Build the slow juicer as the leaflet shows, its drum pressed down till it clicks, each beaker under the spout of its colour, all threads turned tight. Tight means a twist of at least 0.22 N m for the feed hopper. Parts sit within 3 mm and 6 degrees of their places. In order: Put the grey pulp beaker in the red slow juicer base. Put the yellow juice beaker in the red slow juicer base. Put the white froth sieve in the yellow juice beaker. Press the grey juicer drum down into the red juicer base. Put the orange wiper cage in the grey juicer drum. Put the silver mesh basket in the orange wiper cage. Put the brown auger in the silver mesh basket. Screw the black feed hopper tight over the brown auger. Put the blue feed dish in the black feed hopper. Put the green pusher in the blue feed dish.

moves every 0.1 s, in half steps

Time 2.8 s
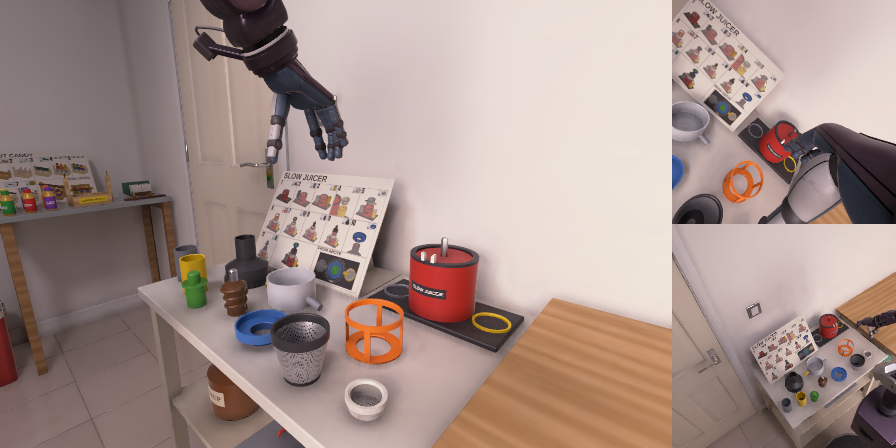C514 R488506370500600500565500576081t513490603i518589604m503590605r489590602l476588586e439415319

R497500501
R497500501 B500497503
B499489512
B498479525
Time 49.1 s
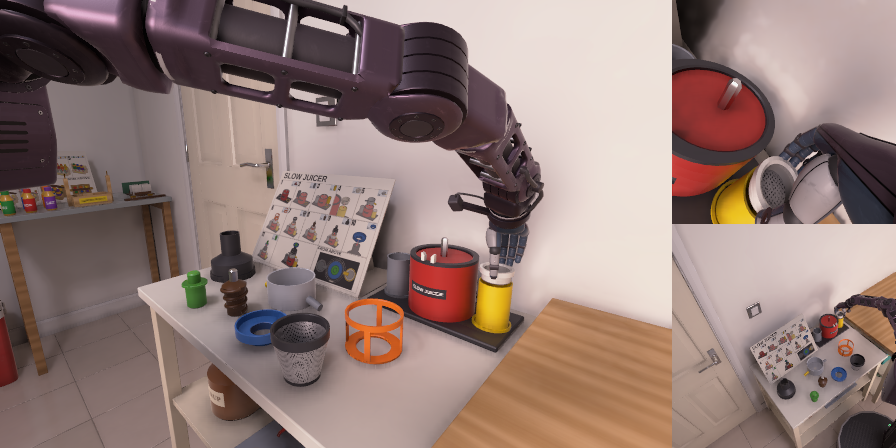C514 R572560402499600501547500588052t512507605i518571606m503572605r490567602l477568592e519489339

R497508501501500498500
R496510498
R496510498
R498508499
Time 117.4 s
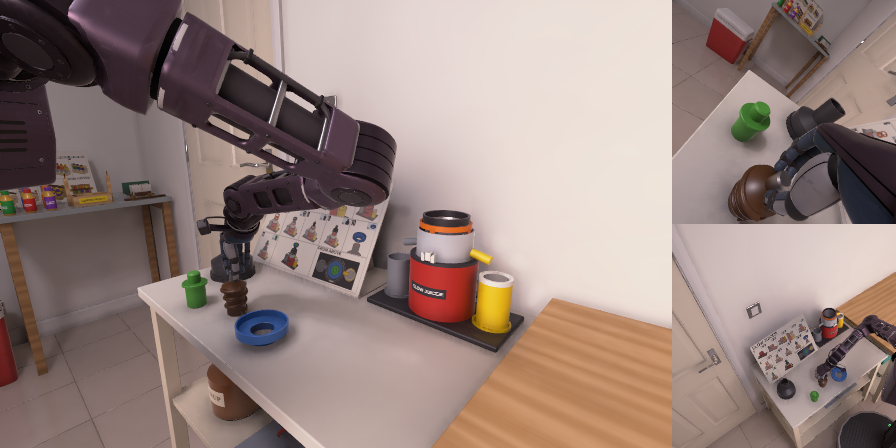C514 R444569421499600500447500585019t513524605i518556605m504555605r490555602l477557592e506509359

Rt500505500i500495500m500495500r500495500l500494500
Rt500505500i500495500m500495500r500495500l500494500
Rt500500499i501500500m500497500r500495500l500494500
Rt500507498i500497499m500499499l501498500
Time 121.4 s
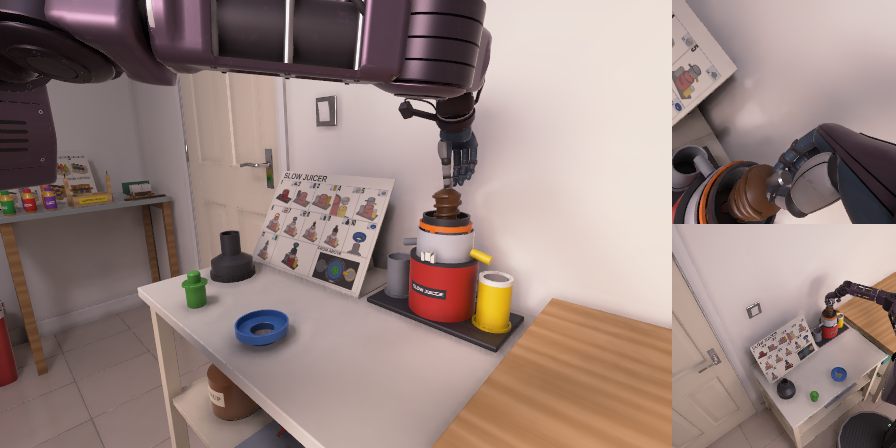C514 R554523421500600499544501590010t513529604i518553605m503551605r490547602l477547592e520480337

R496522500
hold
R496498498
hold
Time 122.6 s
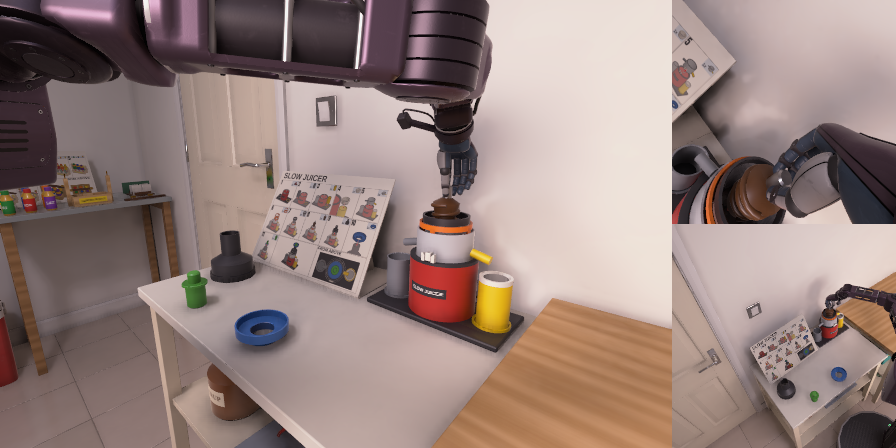C514 R553526420498600502549499587010t513529604i518553605m503551605r490547602l477547592e521481335

R498508499
R498508499
R498508499
R496508498
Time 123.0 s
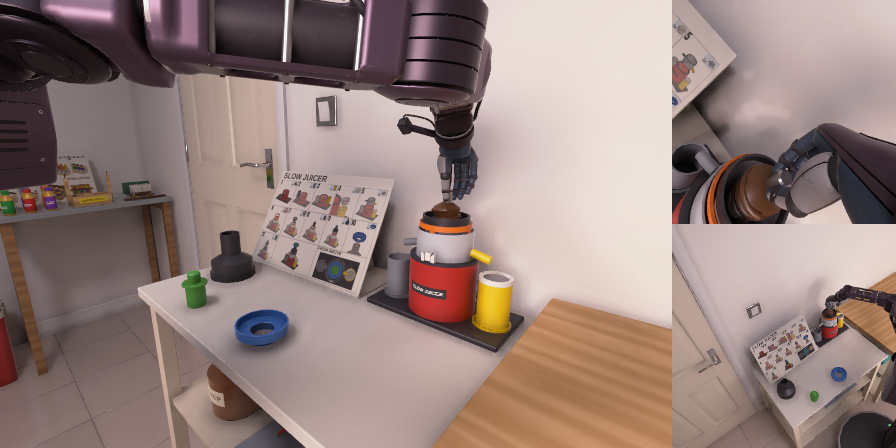C514 R554529420498600502549499587010t513529604i518553605m503551605r490547602l477547592e520482335

R496508500t501513496i499490497m501495498
R496508500
R498508499
R498508499
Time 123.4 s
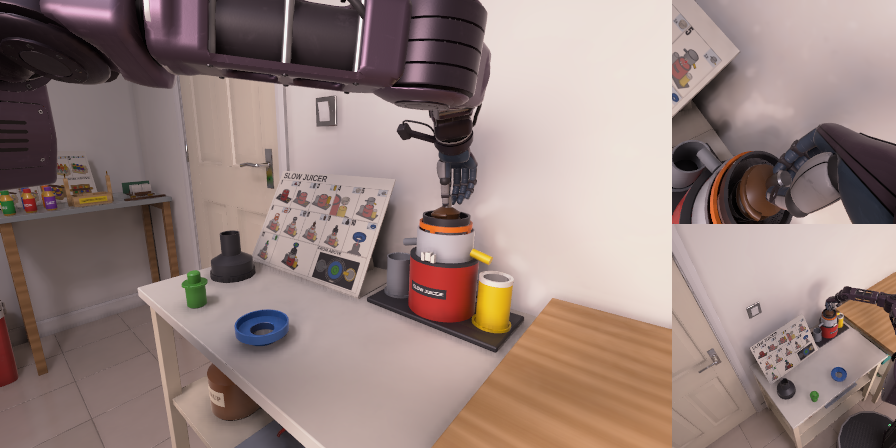C514 R554531420498600502549499587011t513528604i517552605m503550605r490547602l477547592e520482336

R496508498
R496508498
R498508499
R497508501
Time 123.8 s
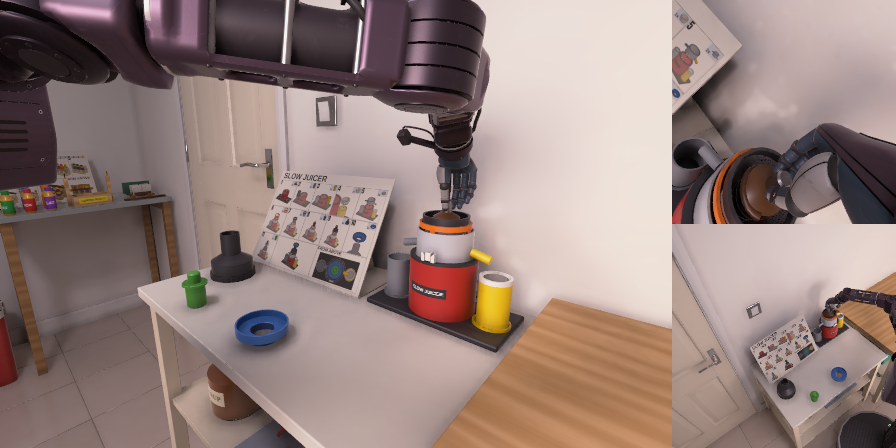C514 R554533420498600502549499587011t513528604i517552605m503550605r490547602l477547592e520483336

R496508500
R496508498
R498508499
R498508499
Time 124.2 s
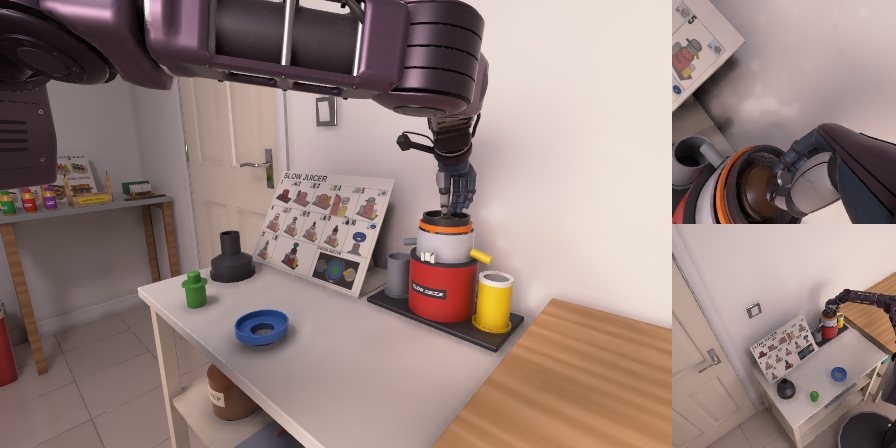C514 R553536420498600502549499587011t513528604i517552605m503550605r490547602l477547592e520484336

R496508498
R496508498
R498498499
hold
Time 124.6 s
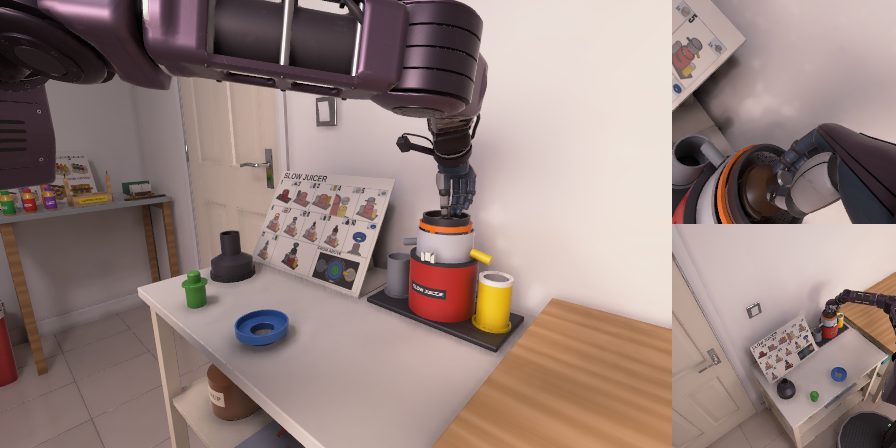C514 R553536420498600502549499587011t513528604i517552605m503550605r490547602l477547592e520484336

hold
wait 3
Rt500511497i500492498m501496499
Rt500504499i500497499m500499499
Rt500499500i500501500m500501500r500501500l500501500
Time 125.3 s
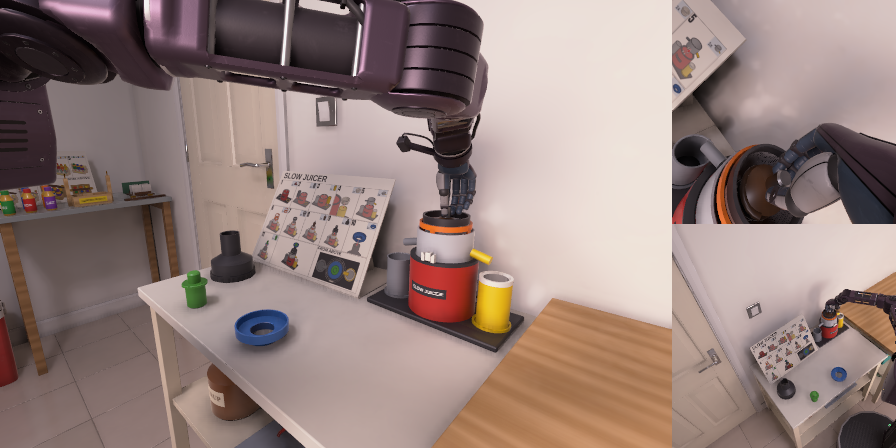C514 R553536420498600502549499587012t513528605i518553606m503551605r490547602l477547592e520484336

Rt500497500i500503500m500503500r500503500l500503500
Rt500495500i500505500m500505500r500506500l500506500
Rt500489500i500511500m500511500r500511500l500515500
Rt500491500i500507500m500509500
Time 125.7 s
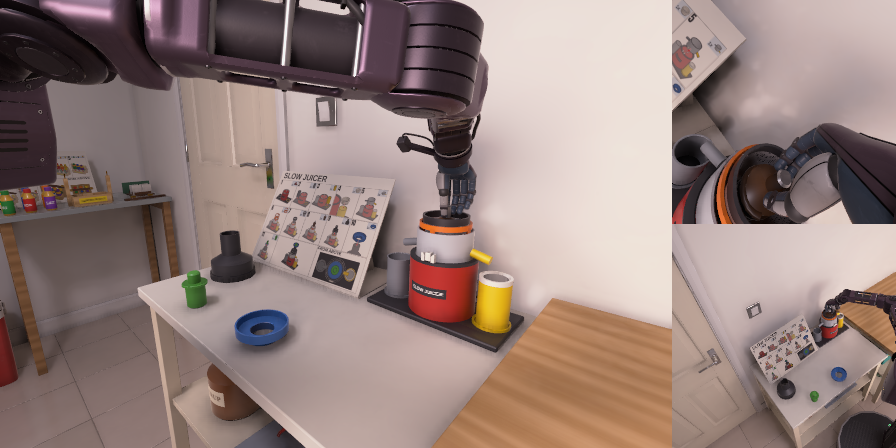C514 R554536420498600502549499587026t512521605i518561606m503558605r490554602l477557592e520484336

Ri500504500m500506500r500510500l500510500
Rt500498500i500499500
hold
hold
hold
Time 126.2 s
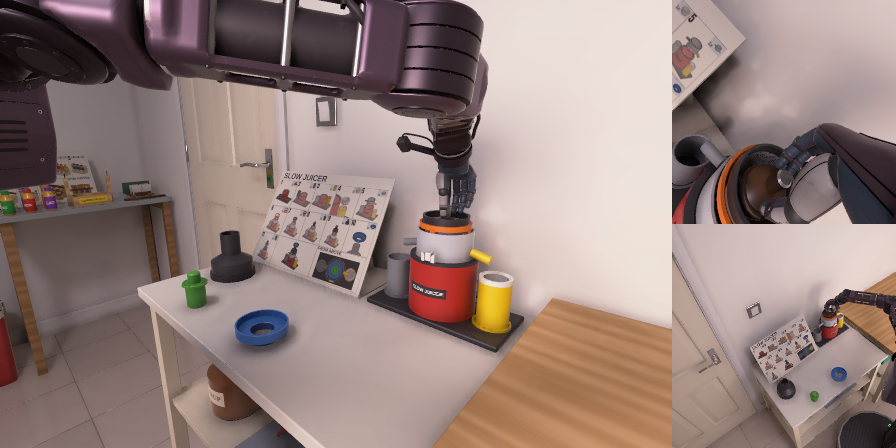C514 R553536420498600502549499587033t512517605i518561606m503562605r490562602l477564592e520484336

R496478498
R496460500t500495500i500505500m500505500r500505500l500505500
R487456503499500497500t500483500i500517500m500517500r500516500l500516498
R475464510499498497500t500483500i500518500m500517500r500516500l500516497
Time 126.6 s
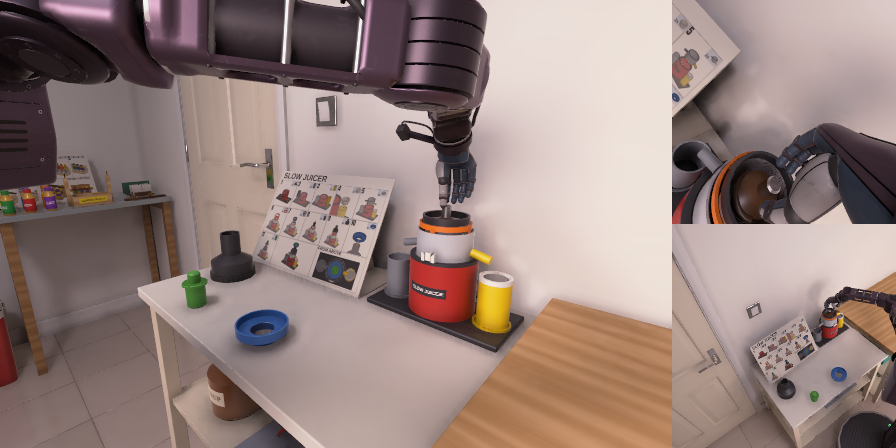C514 R553531420498600502549499587037t512515605i518564606m503564605r490564602l477566592e520482335

R451480522498494499500r500513500
R425498532496490498500
R408508539496488498500
R403514540498488499500
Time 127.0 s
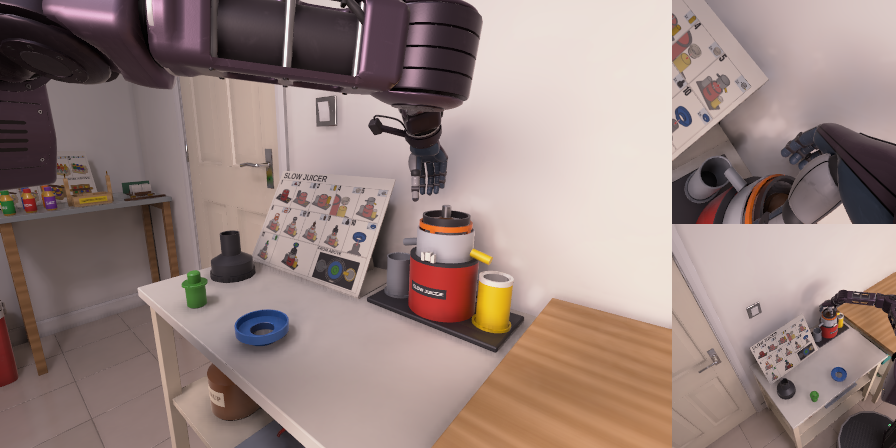C514 R539528426500600500543500590068t512499605i518580606m503580605r490580603l477578591e520483338

R399516543500488500500
R399518543500488500500
R400520541500488500500e489512544
R400520541500488500500e486514545
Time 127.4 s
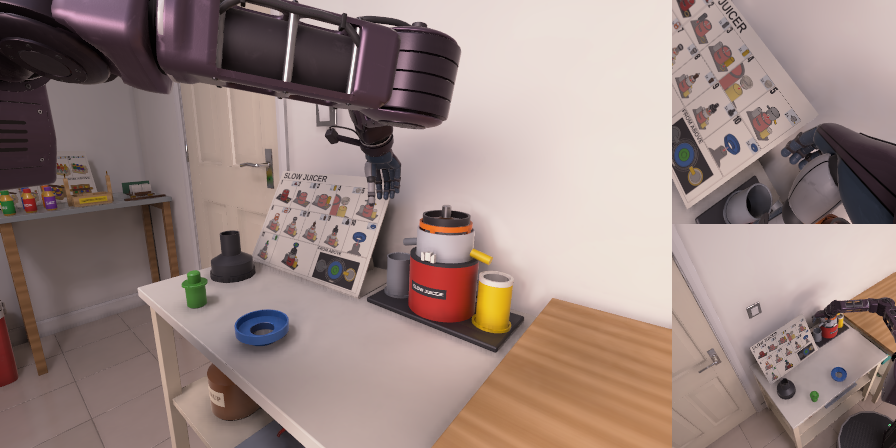C514 R518533436501600500535500594068t512499605i518580606m503580605r490580603l477578591e518486347

R403518540500490500500
R400520541500488500500
R400520541500488500500
R400522541500488500500
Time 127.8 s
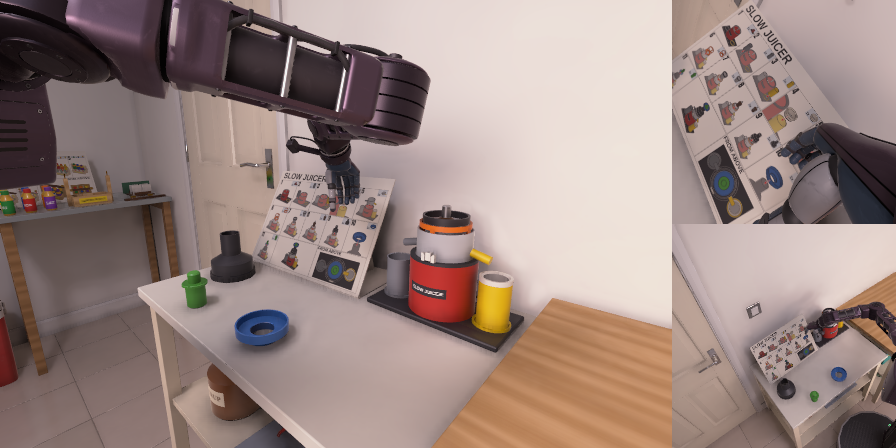C514 R497537445501600500527500596068t512499605i518580606m503580605r490580603l477578591e513491358

R401522539500488500500
R401522539500488500500
R403520540502488501500e458514560
R400520541502488501500e451516560
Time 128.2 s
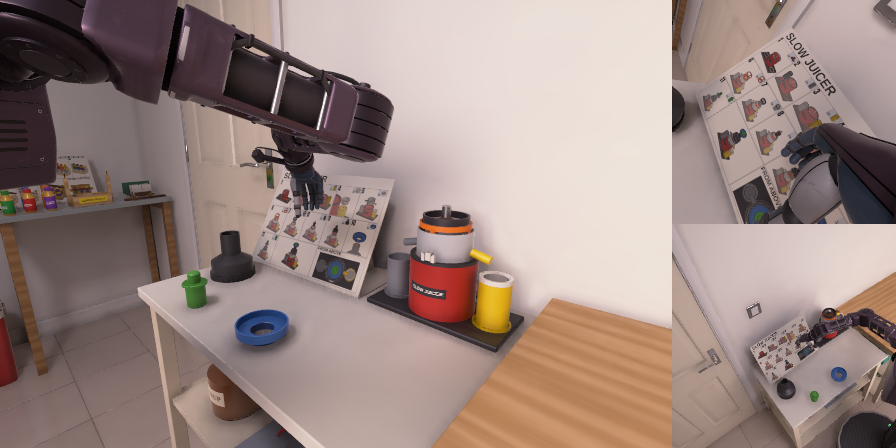C514 R478541452501600500520500598068t512499605i518580606m503580605r490580603l477578591e504496371

R400520541500488500500e446518558
R400522541500488500500e440520557
R403520540502488501500e436518555
R403520540502488501500e433514551
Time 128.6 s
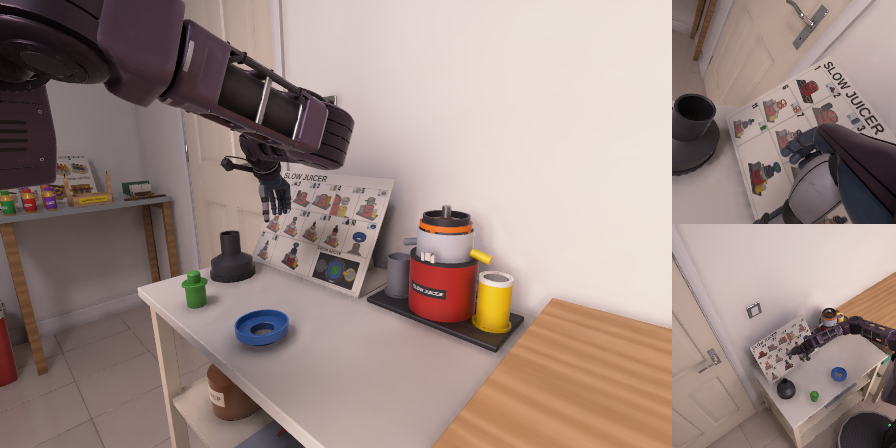C514 R455547463500600500510500600068t512499605i518580606m503580605r490580603l477578591e491500383

R401522539500488500500
R404520538501490498500
R407518538503490499500
R416518533502490501500
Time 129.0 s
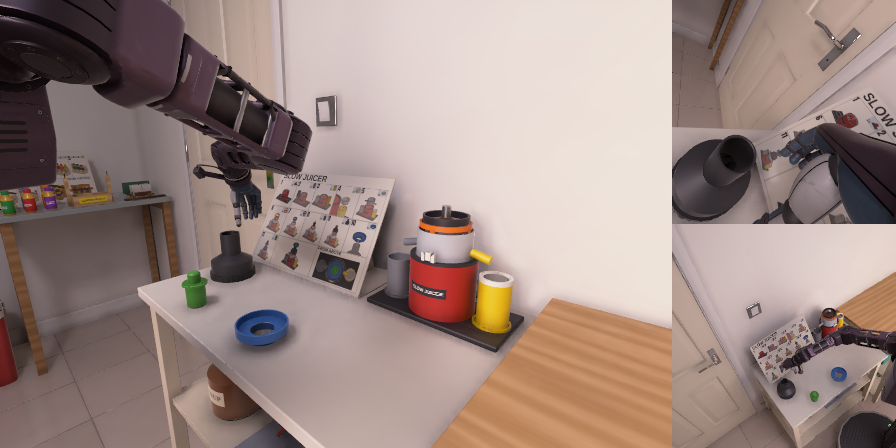C514 R437551470501600500502500600068t512499605i518580606m503580605r490580603l477578591e474503393

R436514524500492500500
R456508516500494500500
R478502509
R492500503
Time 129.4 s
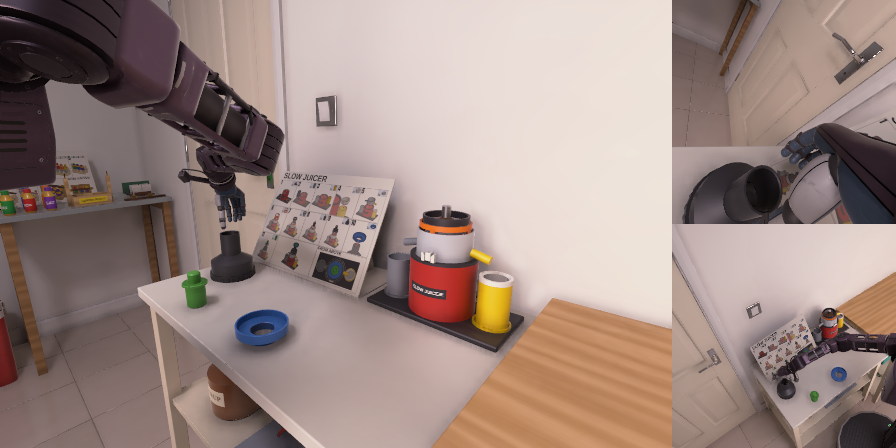C514 R425554475500600499497501600068t512499605i518580606m503580605r490580603l477578591e464503397

hold
hold
hold
hold
R499516497t500503500i500499500m500499500r500498500l499501500
